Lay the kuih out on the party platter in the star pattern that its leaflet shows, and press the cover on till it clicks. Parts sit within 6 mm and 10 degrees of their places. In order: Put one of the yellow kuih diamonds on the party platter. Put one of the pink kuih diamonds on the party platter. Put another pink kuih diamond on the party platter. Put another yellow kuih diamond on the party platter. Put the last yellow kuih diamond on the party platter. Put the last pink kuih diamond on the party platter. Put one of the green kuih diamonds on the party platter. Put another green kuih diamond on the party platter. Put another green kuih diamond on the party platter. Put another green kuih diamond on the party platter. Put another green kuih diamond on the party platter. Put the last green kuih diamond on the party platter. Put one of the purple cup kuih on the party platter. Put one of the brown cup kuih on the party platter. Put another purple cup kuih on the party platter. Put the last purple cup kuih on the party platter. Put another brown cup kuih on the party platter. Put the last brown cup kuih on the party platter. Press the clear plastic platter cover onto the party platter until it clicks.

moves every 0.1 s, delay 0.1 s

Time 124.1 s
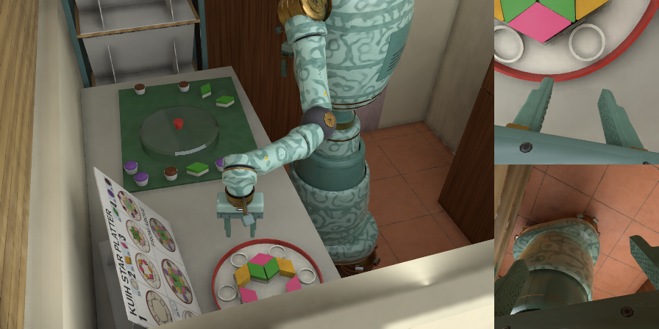C543 R546769677500600500557500582110e608703713 L489747454499600498401500512050e546702499

L479492550502519500500e503504505
L478492549502519499500e500503503
L478492549501518500500e497500500
L478493550501518500500e496499498
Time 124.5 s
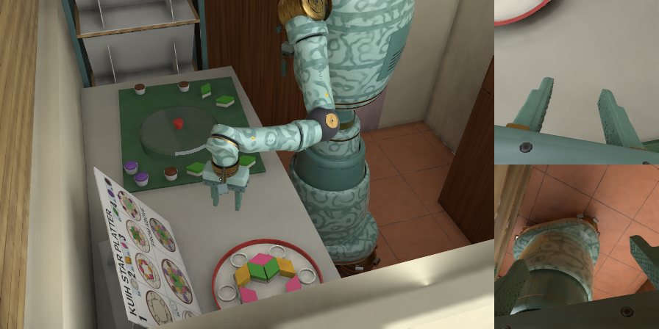C543 R546769677500600500557500582110e608703713 L480744475499600498408500539050e547703501

L478494550501519500500e491499497
L478495550502518500500e487499496
L478496550502517500500e483499496
L478499550501517500500e479500497
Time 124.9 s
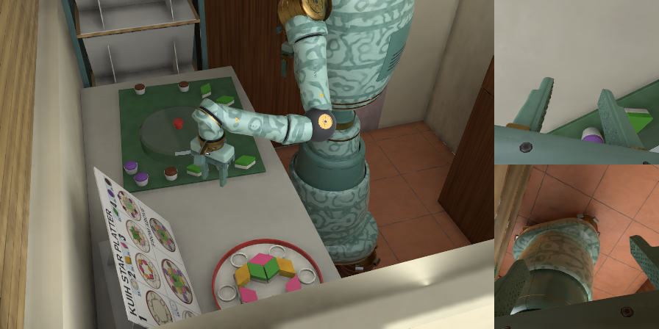C543 R546769677500600500557500582110e608703713 L472742494499600499419500559050e542703500

L479501550501516500500e476501500
L480504545501514500500e476503503
L483507538501511500500e478506506
L490511524501507500500
